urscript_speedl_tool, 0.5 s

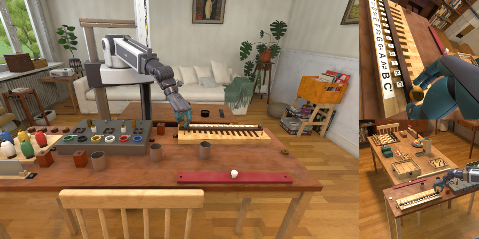R 19 359 710, -2 100 1, 71 2 -70, 34, tips 15 22 122, 24 72 123, 6 72 123, -8 32 78, -18 32 70. Base. Camera 426, 1 44 90, 100 -2 0

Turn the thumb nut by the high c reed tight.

speedl(in_tool([-0.001, -0.002, 0.000, -0.01, 0.00, -0.90]), a=5)
rq_move(161)
set_thumb([0.000, 0.000, 0.000])
set_index([0.000, 0.000, 0.000])
set_middle([0.000, 0.000, 0.000])
set_ring([0.000, 0.000, 0.000])
set_little([0.000, 0.000, 0.000])
set_base([0.000, 0.000, 0.000])
